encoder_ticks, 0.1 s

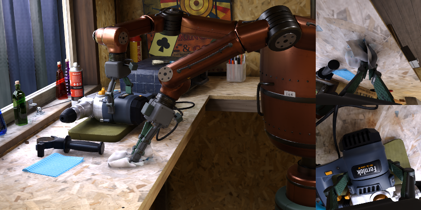R joints 92 67 -87 67 -76 86 -105, 657 -365 87, -2 -1 -100, 84 53 -2, 121. L joints 111 26 -121 61 -74 37 -132, 788 -12 27, 54 -9 -84, 17 99 0, 4. Torso joints 368. Camera 1493 1330 587, -49 -83 -25, -86 51 -3
3090,2815,1054,2807,1189,3024,849,121,3310,2348,670,2743,1205,2468,542,4,368

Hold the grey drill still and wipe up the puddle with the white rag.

3095,2820,1058,2827,1189,3016,864,112,3335,2362,674,2749,1211,2492,554,0,368
